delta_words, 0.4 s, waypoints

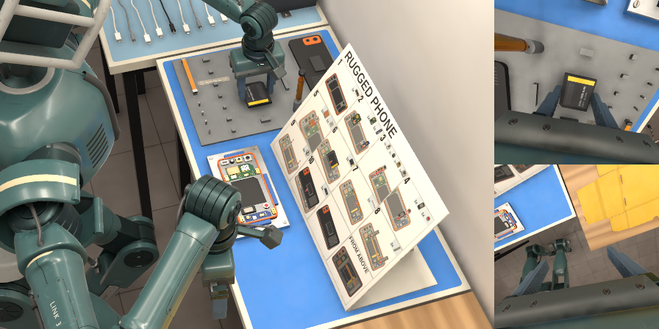R -24 1106 624, 0 100 0, 14 0 -99, 110. L 52 1330 1230, 0 100 0, -96 0 -29, 55. Base. Camera 1360, 2 79 61, 100 -2 0

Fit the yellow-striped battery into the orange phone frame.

R right 0 L up 19 near 28 tipaway 0 close 2
